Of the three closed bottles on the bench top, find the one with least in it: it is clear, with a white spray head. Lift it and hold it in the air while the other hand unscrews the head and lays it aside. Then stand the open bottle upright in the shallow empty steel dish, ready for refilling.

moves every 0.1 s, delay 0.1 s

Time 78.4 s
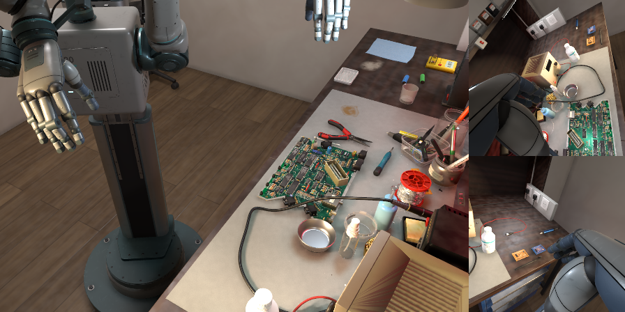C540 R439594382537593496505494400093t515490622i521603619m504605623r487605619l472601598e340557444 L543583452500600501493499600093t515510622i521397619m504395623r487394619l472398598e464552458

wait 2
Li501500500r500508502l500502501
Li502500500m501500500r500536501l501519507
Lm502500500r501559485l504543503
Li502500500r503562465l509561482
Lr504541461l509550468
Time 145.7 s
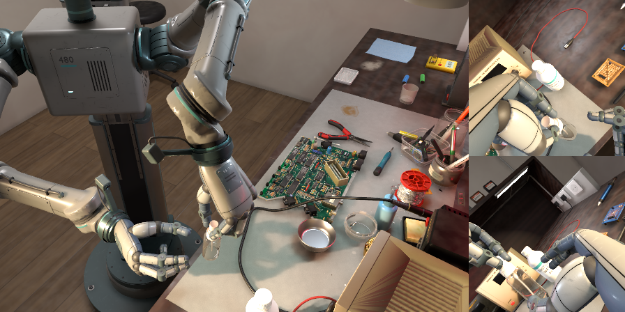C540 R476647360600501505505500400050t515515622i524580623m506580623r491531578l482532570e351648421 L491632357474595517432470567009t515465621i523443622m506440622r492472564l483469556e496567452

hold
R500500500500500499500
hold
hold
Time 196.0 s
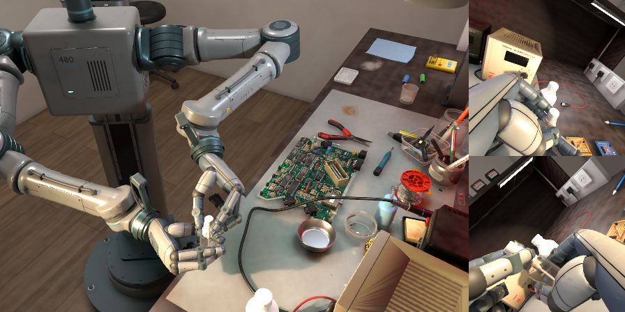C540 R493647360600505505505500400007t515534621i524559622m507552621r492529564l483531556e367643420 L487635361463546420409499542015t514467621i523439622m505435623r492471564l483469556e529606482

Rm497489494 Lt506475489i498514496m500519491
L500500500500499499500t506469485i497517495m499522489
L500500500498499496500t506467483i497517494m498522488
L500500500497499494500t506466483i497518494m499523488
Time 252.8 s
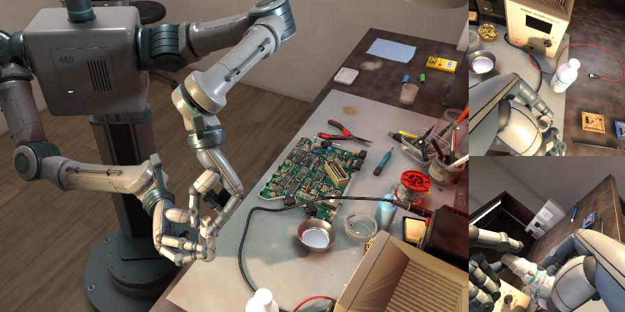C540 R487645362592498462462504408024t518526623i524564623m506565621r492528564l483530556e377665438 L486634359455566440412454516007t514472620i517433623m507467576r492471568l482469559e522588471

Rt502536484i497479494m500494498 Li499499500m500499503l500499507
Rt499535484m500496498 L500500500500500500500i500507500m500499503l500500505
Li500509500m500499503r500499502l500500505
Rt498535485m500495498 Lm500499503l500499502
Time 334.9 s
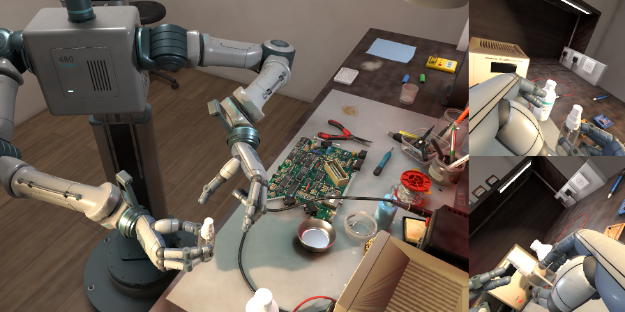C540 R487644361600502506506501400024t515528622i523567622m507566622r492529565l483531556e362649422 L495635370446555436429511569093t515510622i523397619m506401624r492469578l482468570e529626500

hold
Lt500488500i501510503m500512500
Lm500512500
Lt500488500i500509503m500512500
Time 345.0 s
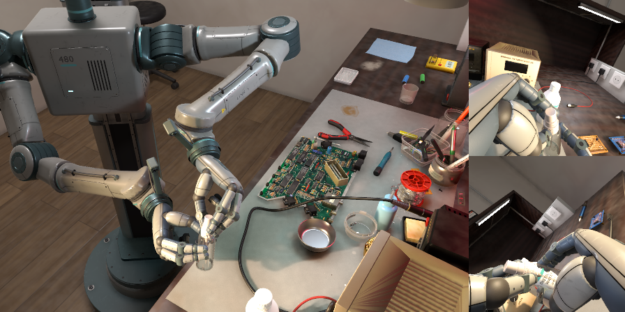C540 R488645361592495462462500408022t509531620i526567622m511571624r492529565l483531556e377664437 L487638363475555421409514539009t503464618i527442622m510438623r492471565l483469557e528601478

Lt524468483i493521491m495523487
Rt515533484i497480494m499474487 Lt522469484i493524490m498515492
R502498503 Lt520470484m500511494
Rt509532485m498477489 Lt510472486i498518494m501507496r499500498
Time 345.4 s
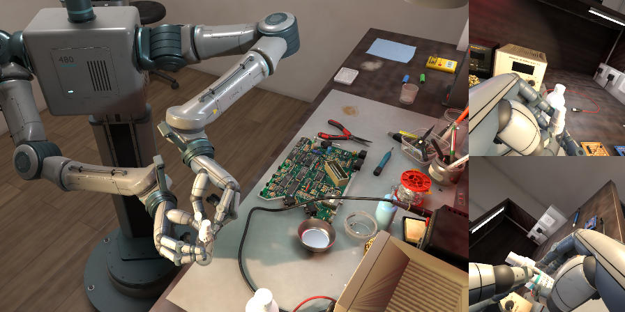C540 R487645361591495459459500409023t518530621i525569623m505567623r492529565l483531556e378664437 L487638363478554419407514535000t512461619i523439623m504453616r492471565l483469557e527599476

Rt507531486i497480494m500481491 Lt506482492i498512497m502497501r499500502l500500502
Rt497530487m500489495 Lt496511503i501493501m501483506r499499506l500499509
Rt494529488m499490496 Lt497525507i501487502m501479507r499498512l499499509
Ri498481495m500491496 Lt497526506i501487501m501477506l499499511
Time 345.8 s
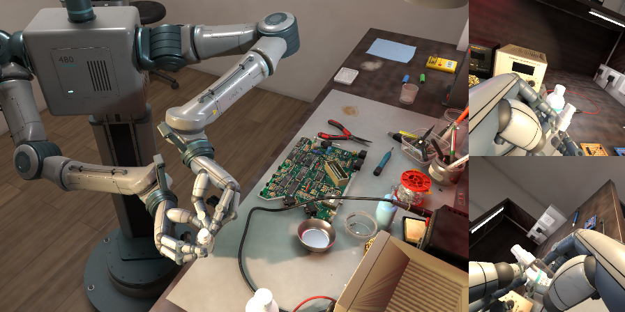C540 R487645361591495459459501409022t525529622i523569623m505562621r492529565l483531556e378664438 L488638363478553418407514534000t517453616i523442622m506446618r492471569l483469561e527599476

Rt494528488 Lt498527506i501486501m500485503r500498506
Rt495526489m500487494 Lt499525504i500493500m500492501r500499503l500499505
Ri498482496 Lt499513501
Lt500501500
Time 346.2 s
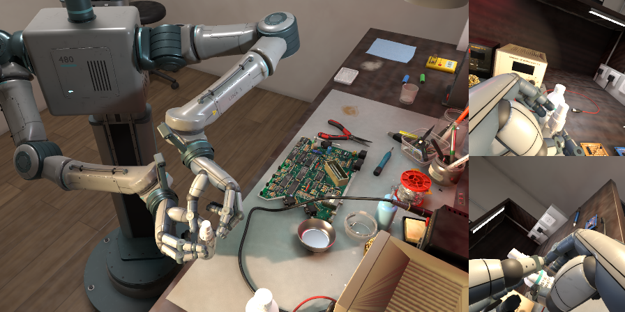C540 R488644362591495459459500409023t517529622i523568623m505566622r492529565l483531556e378664438 L487638362478554418407514534042t515484622i524427623m506427623r491469578l482468570e527599476

Rt501528488i499485496 Lt500494500
hold
hold
hold
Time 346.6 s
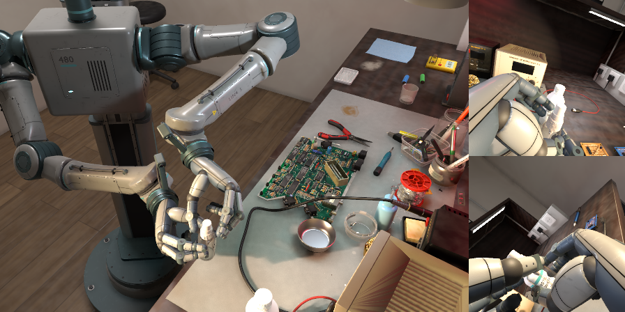C540 R488644362591495459459500409023t516528622i524567622m505566622r492529565l483531556e378664438 L487638362478554419407514534037t515479622i524427623m506427623r491469578l482468570e527599476

hold
L499499499505498498500
L498497498510497497500
L497496496512496496500
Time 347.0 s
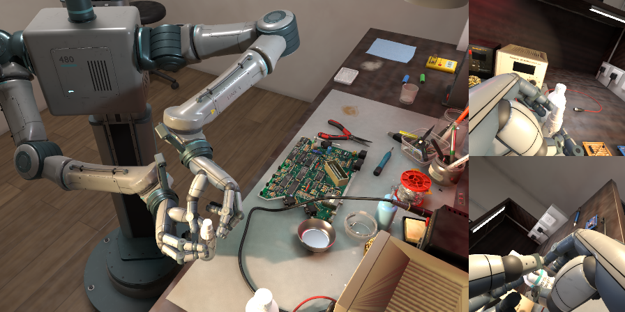C540 R488644362591495459459500409023t516528622i524567622m505566622r492529565l483531556e378664438 L487638362481560422407514533036t515478622i524427623m506427623r491469578l482468570e525595473

L498496496513495495500
L498496496513496495500
Rt501528488m501487495 L497496497512496495500
L497497498511496496500
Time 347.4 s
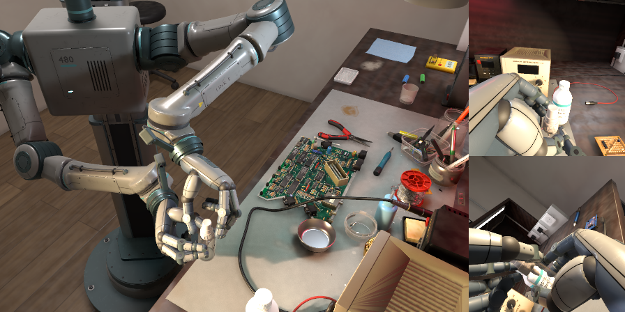C540 R488644362591495459459500409023t516528622i524567622m505566622r492529565l483531556e378664438 L487637361490573432406516531036t515478622i524427623m506427623r491469578l482468570e521587468

L498497497510497496500
L499497497509497496500
Rm499485494 L499498498507498497500
L499499499504499499500
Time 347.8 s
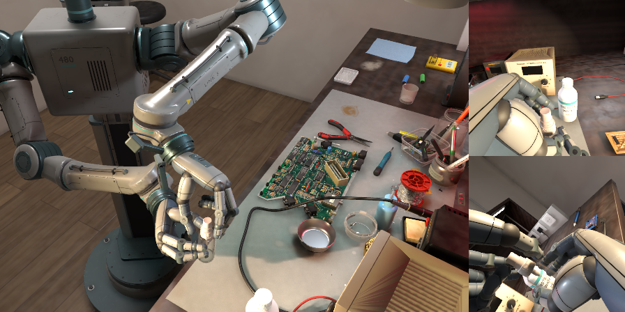C540 R488644362591495459459500409023t514528622i525567622m506567623r492529565l483531556e378664438 L486636360498582443406518528036t515478622i524427623m506427623r491469578l482468570e515580462

hold
hold
R500500499500495500500 L502501501500507499500t500499499i500502499
R500500497500489500500 L504501502500515498500t500498500i500502500m500502500
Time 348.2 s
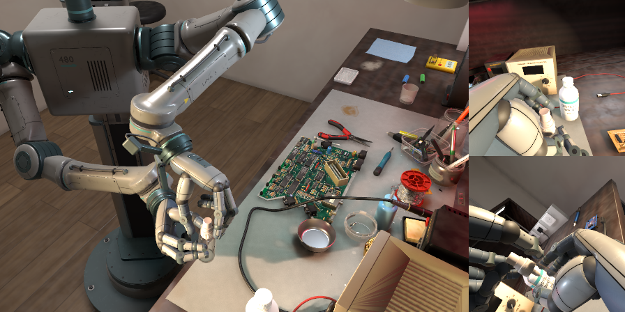C540 R488644362592495460460500408023t514528622i525567622m505566623r492529565l483531556e378664438 L486636360498583445406518529036t515478622i524427623m506427623r491469578l482468570e513579461

R500499497500487500500 L504501501499518499500
R500500498500487500500 L503501501499518499500t500499500
R500500498500487500500t504528488 L502500500499518499500
R499500497500486500500 L501500500499518499500
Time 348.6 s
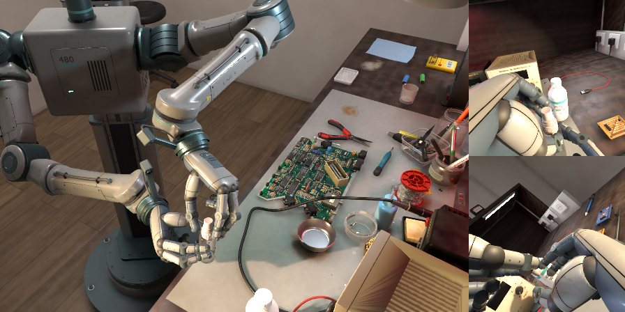C540 R488645361598495480480500402023t514528622i525567622m505566623r492529565l483531556e371661432 L487636361484583447419520555032t515476622i524429623m506429623r491469578l482468570e523589472

R499499498500486500500 L502500500499518499500
R499500498500487500500 L502500499499518499500
R500500498500487500500 L502500499499518499500
R500500497500487500500 L502501500499517499500
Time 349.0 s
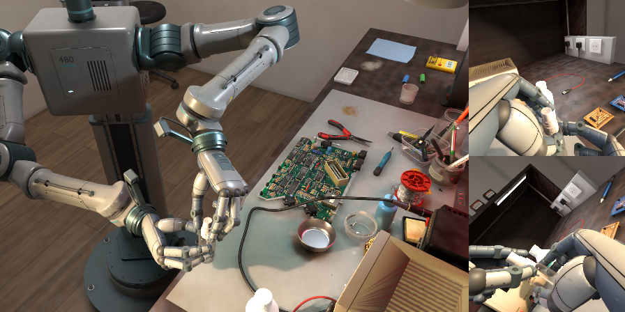C540 R488645361600495498498500400023t514528622i525567622m505566623r492529565l483531556e367657428 L487636361473583451435522573032t515476622i524429623m506429623r491469578l482468570e527596478

R500499497499487500500 L502501500499517499500
R500499498499487500500 L502500499499518500500
R500500498500486500500 L501500499498518500500
R501500497500486500500 L501500500498518499500
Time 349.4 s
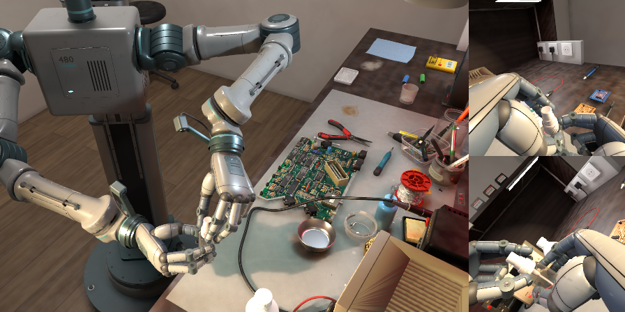C540 R488644361598495521521500402023t514528622i525567622m505566623r492529565l483531556e365649423 L487636361461582459460525588032t515476622i524429623m506429623r491469578l482468570e529603483

R501500498500487500500 L501500500499518499500
R501500499500488500500 L501500500499517500500
R500500499500493500500 L501500500499510500500
Rt505528488i497486496 L500499500499503500500
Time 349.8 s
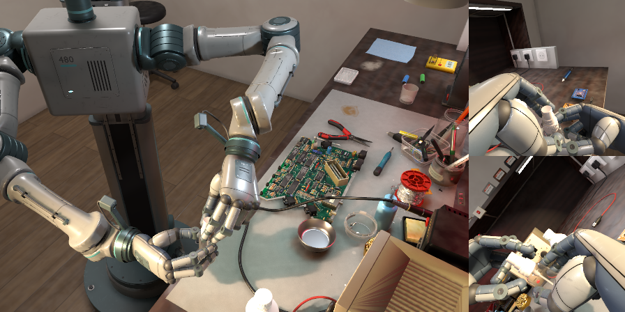C540 R488644361593495536536500407023t514528622i525567622m505566623r492529565l483531556e368645421 L488636361453582466479527594032t515476622i524429623m506429623r491469578l482468570e530604484

L499499500
hold
Lt500499500i500502500
L499500500t500494499i500505499m500502499r500500498l501500500
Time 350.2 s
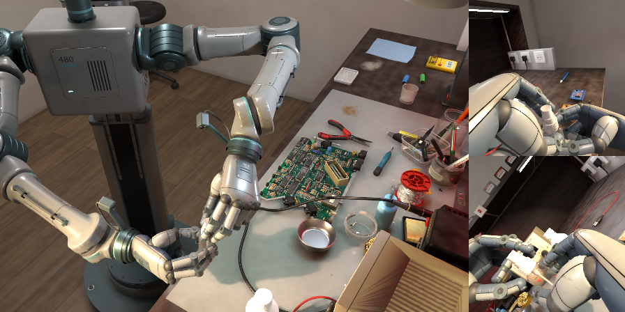C540 R488644361593495536536500407023t516528622i523567622m505566623r492529565l483531556e369644421 L488636361453582466480528594032t515476622i524429623m506429623r491469578l482468570e530604484

L498499500t500499500i500502500m501500500r500500499l500500501
L498499500t500499500m500501500
Li500498500
hold
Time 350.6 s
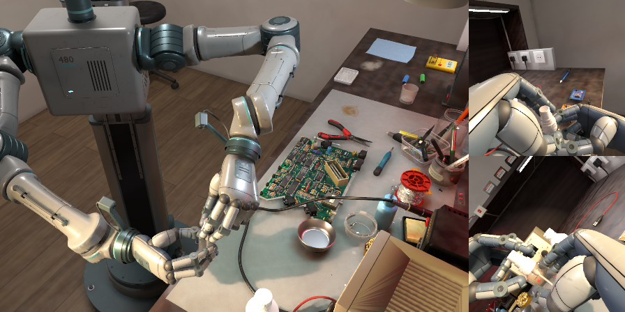C540 R488644361593495536536500407023t516528622i523567622m505566623r492529565l483531556e368644421 L487636361453582466480528594029t515474622i524431623m506430623r491469578l482468570e529604483

Rt502528488m500486494 Lm500501500
Rt503532485i498483495m500484493 Lt500495500i500505500m500504500
Rt503535483i498481494m500483492 Li500505500
Rt504536482m500482492 Li500505500m500504500
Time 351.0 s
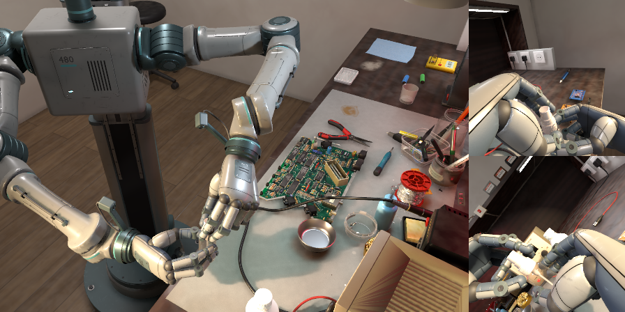C540 R488644361593495536536500407023t515528622i523567622m505566623r492529565l483531556e368644421 L487636361453582466480528594025t515472622i524433623m506432623r491469578l482468570e529604483

Lt500496500i500506499m500504500
Lt500496500m500504500
Lt500501500i499500500m500505500
Lt501492497i499502500m500503499l501500500
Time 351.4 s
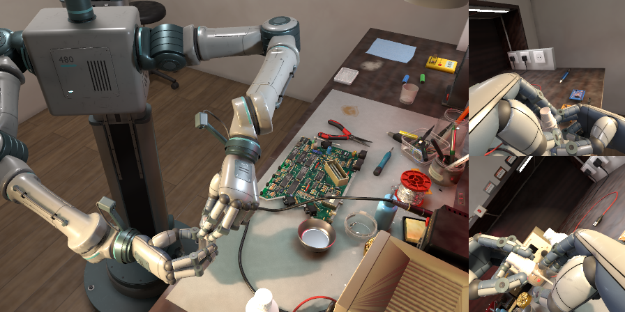C540 R488644361593495536536500407023t514528622i524566622m506566622r492529565l483531556e368644421 L487636361453582466480528594018t515470623i524438623m506436623r491469578l482468570e529604483

Lt502477490i498509497m499510495r500501496l501500497
Lt505464481i498518494m499516491l502501496
Lt505463480i498519494m499518491r500501496
Lr500501496l502500496
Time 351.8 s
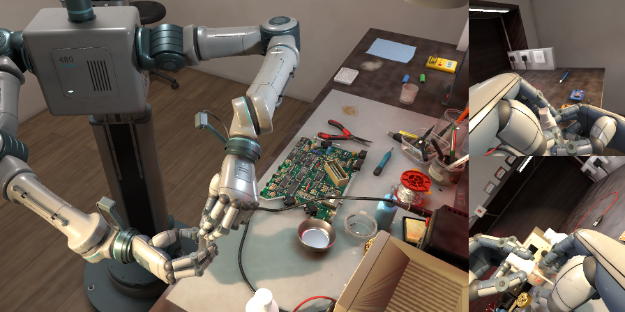C540 R488644361593495536536500407023t514529622i524566622m506566623r492529565l483531556e369644421 L487636361453582466480527594013t516467621i523440622m506436622r492469575l482468567e529604483

Lt503468484i497513496m500517492r500501496l501501496
Lt503470485i497511496m500516493r500501496
Lr500501496l501501496
Lm499515493r500501496l501500496
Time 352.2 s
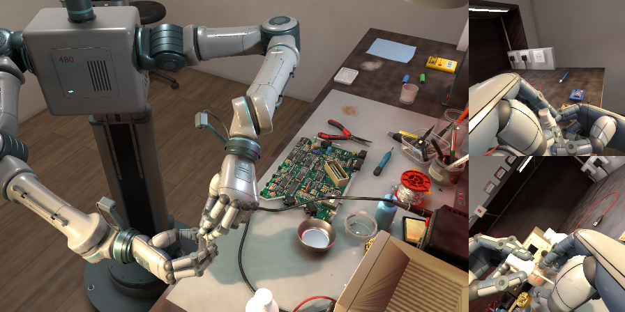C540 R488644361593495536536500407022t514529622i524567622m506566623r492529565l483531556e369644421 L487636361453582467480527594013t516467621i523441622m507437622r492471571l483470562e529604483

hold
Lm499516493r500501496l500500498
Lt502470485r500500496l500500498
Lt501475488i498509497m499513494r500500496
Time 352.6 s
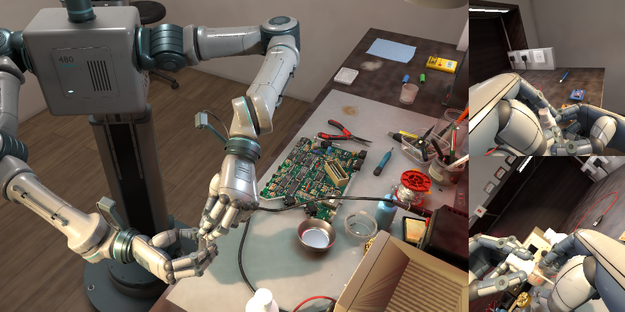C540 R488644361593495536536500407022t514529622i524567622m506566623r492529565l483531556e369644421 L487636361453582467480527594013t516467621i524441622m507437622r492472568l483470559e529604483

Lr500500496
hold
Rt506534484i498482495 Lt501481492i499507498m499510496
Rt506533485i498483495m499483493 Lt500493498i500502500m500504499r500499500
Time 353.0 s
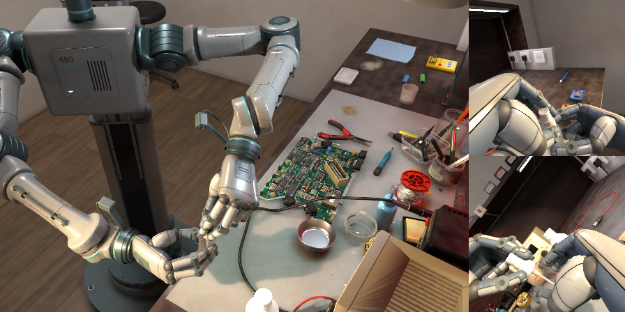C540 R488644361593495536536500407022t514529622i524567622m506566623r492529565l483531556e369644421 L487636361453582466480527594014t516467621i523440622m506436622r492472565l483470557e529604483

Rt506531486i498484496m499484493 Lt500501500i500499500m500499500r500500501
Lt500503500i500497500m501497500
Rt505530487i497485496 Lt500504500i500494501m500495500
Rm499485494 Lt500507500i500490500m500493500r499499504l500501504
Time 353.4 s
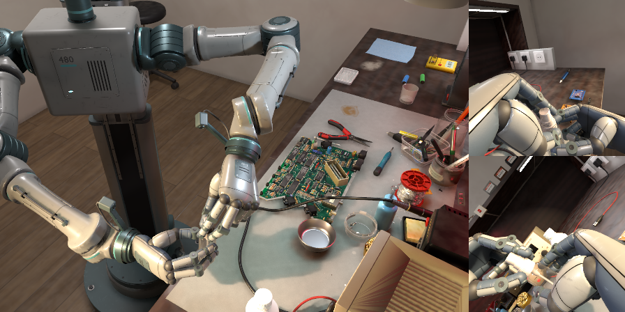C540 R488644361593495536536500407023t515529622i525567623m506566623r492529565l483531556e369644421 L487636361453582466480527594019t516470621i524437623m507434623r492472566l483470557e529604483

Lt499506500i500488500m500496500r499499506l500499508
Rt504529488 Lt499503500i500492499m500499500l500499507
Li500500499
Rt503529488m500486494 Li500504499r500499503l500498507
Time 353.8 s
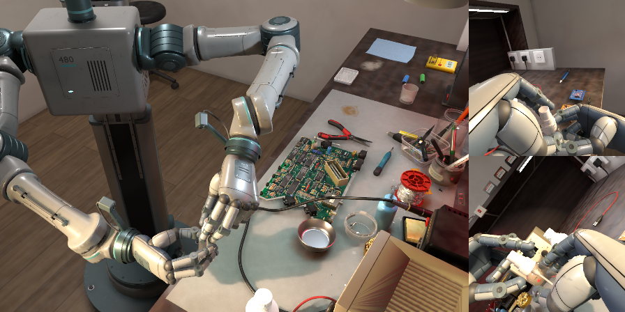C540 R488644361593495536536500407023t516528622i523567623m506566623r492529565l483531556e368644421 L487636361453582466480528594033t515476621i524426624m507430623r491471572l483469564e529604483

Lr500499503
Ri498485496 Lr500499503
L500500500501500501500r500499502
L501500500502498504500
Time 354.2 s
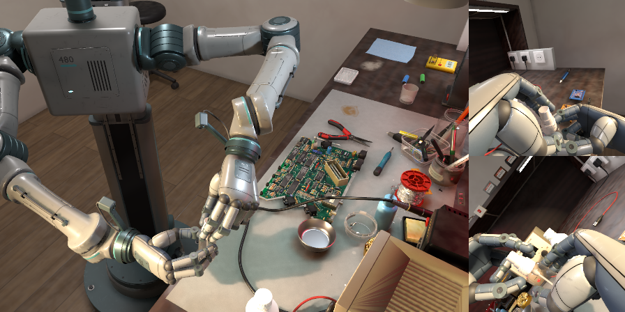C540 R488644361593495536536500407023t516528622i523567623m507566622r492529565l483531556e368644421 L487636361453582467480527594030t515475621i524430623m507430623r491469577l482468569e529604483

L502501500504496507500r500500501l500500502
L502501500505495508500
L502501499505495508500
L502501499505495507500
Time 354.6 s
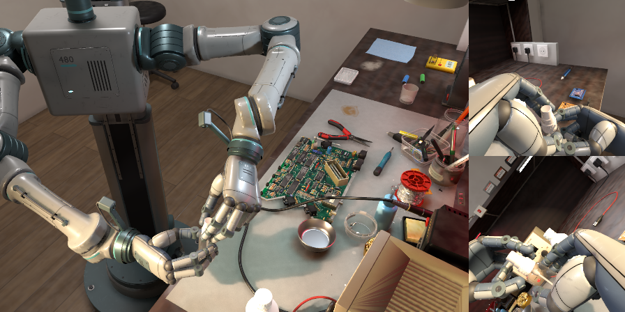C540 R488644361593495536536500407023t516528622i523567623m507566622r492529565l483531556e368644421 L488636361447579468472519594030t515475621i524430623m507430623r491469579l482468570e529604483

L502501500505496506500
L501500500503498504500
hold
hold
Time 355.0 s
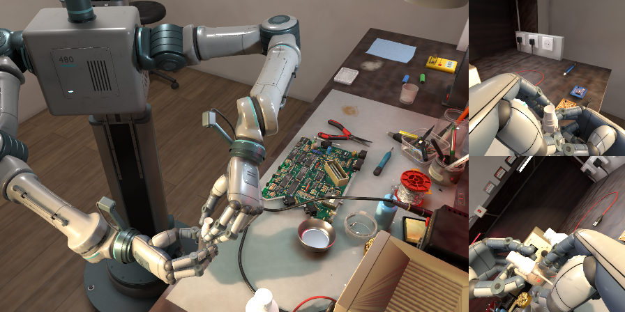C540 R488644361593495536536500407023t516528622i523567623m507566622r492529565l483531556e368644421 L488636360442576470467511594030t515475621i524430623m507430623r491469579l482468570e529603482

Rt503533485i498484495m499484494 Lt500496500i500504500m500504500
Rt503535483i498482495m499483493
Rt503536482i498482494 L500499501i500505500m500504500
Rm499482492 Lt500497500i500505500m500504500
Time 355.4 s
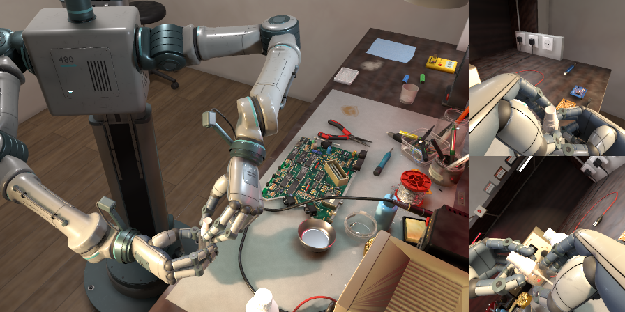C540 R488644361593495536536500407023t515529622i523567622m507566623r492529565l483531556e368644421 L488636361442576470467511594023t515472621i524434623m507434623r491469579l482468570e529603483

L501500500t500497501i500505500m500504501
Li500505499m500504500
Lt500501500i500501500m500505500
R500500500500499500500 Lt501493498i499503500m500504499r500500499
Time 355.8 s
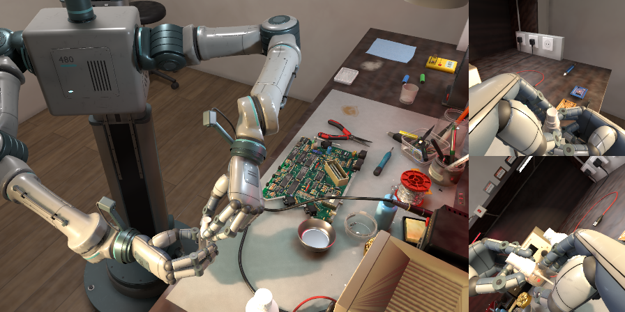C540 R488645361593495536536500407022t514529622i524566622m507566623r492529565l483531556e368644421 L488636361442576470467511594019t515471623i524438623m507437623r491469579l482468570e529603483

Lt502477491i498510497m499510495r500501496l501500498
Rt507536482i498483495 Lt504465483i497518494m499516491l501501496
Lt503471488i498514496m499513494r500501496l502501496
Lt503473488i498514496m499513494r500501496l502501496
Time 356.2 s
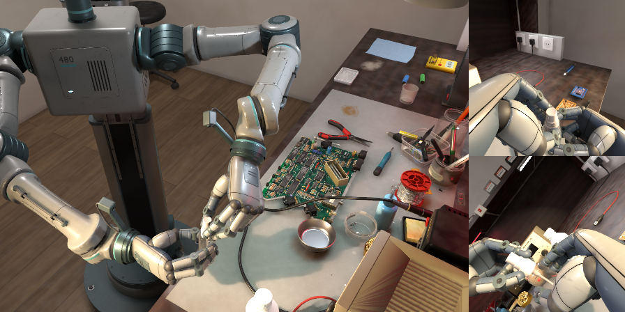C540 R488645361593495537537500407023t514529622i524566622m507566623r492529565l483531556e369644421 L488636361442576470467511594015t515469621i524439622m507439622r492469576l482469568e529603483

Lt503473488r500501496l502500496
Lt503472487i497515495m499514493r500501496l501501496
Lm499515493r500501496l501501496
Lt503471486i497516495r500501496l500501496
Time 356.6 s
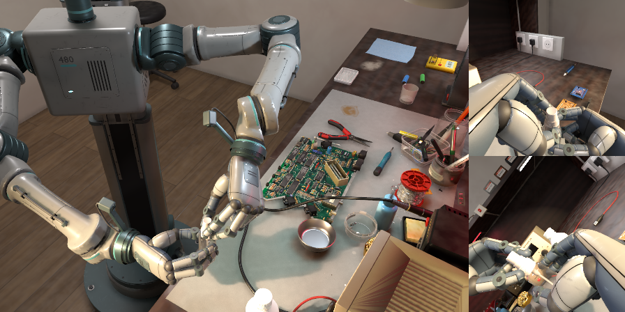C540 R488645361593495537537500407023t515529622i524567622m507566623r492529565l483531556e369644421 L488636361442576470467511594014t516468622i524439623m506438623r492471572l484470562e529603483

Lt503469485i497517495m499516493r500501496
Lt504466482i497518494m499518491r500501496
R500499500 Lt504465481i497517494m499520490r500501496l500499499
Lr500500496
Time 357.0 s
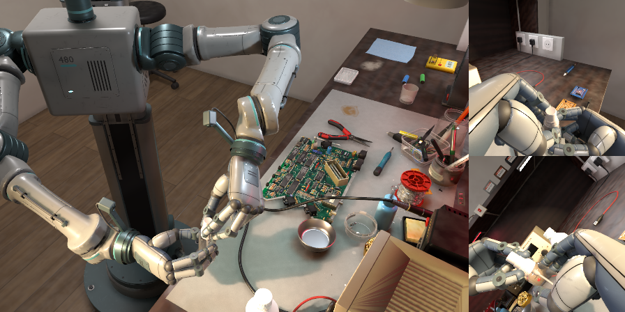C540 R488645361593495537537500407023t515529622i524567622m507566623r492529565l483531556e369644421 L488636361442576470467511594012t516468621i524441622m504439623r492472568l484470559e529603483

Li496516494l500499499
Lt504464480r500500497l500499499
L499500500
R500499501500501500500 L499501500500499500500
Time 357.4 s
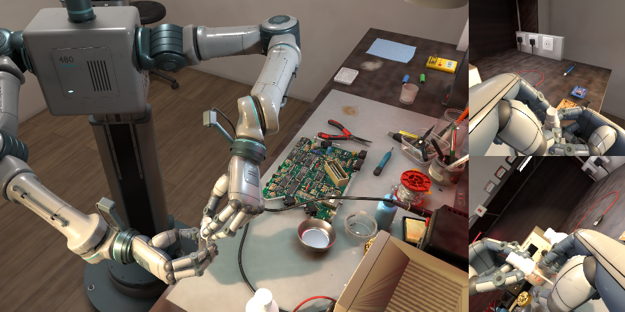C540 R488645361593495537537500407022t515529622i524567622m507566623r492529565l483531556e369644421 L488636361442576470467511594013t516468622i524442622m508439623r492472566l483469557e529603483

R500500501500508500500 L499502501499492499500r500499498
R500500502500514500500 L499504502499484499500
R499499503500517500500 L499504503499480500500
R499498503500518500500m498480491 L499504503499480500500
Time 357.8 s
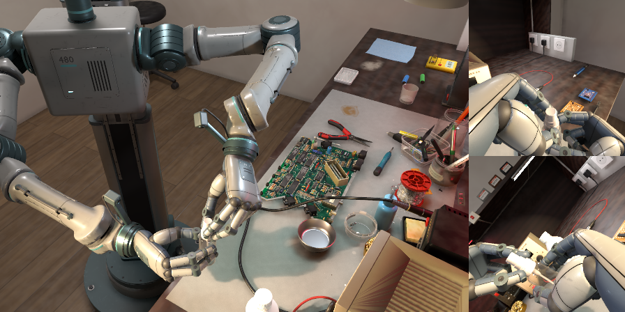C540 R488645361597495524524500403022t514530622i524567622m507567623r492529565l483531556e366647422 L488636361448576461453513588013t512467621i524441622m508437623r492471564l483469556e529604484

R500498504500518500500 L498504502500480500500t509465481m497522488
R500498504500518500500t510533484m498478490 L498503501501479500500t512466482i496517494m496524487
R499498503500518499500 L497503501501479501500
R500498503500518499500 L496502501500480501500t518468483i496517494m499525486
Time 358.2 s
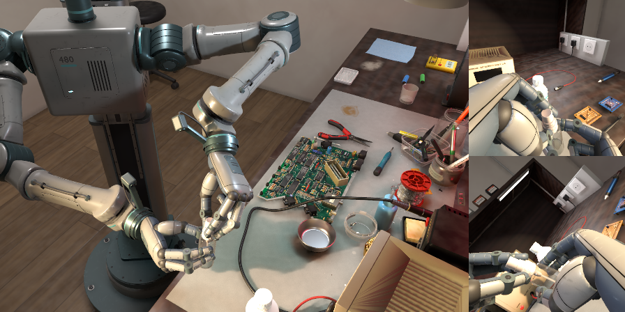C540 R488645361600495494494499400022t510531621i524567622m505569624r492529565l483531556e367659429 L487637362462576447428511568010t504464619i524442622m509436624r492471564l483469556e528599481

R501499504501519500500 L496502501501480502500
R501499504501519500500t513533484i497481494 L497502501502479504500t523469483m495526485
R501499504500519499500 L497502501502479505500i496518493
R502499503500517499500e521501510 L497502501502481505500t517472486i496517494m498520490
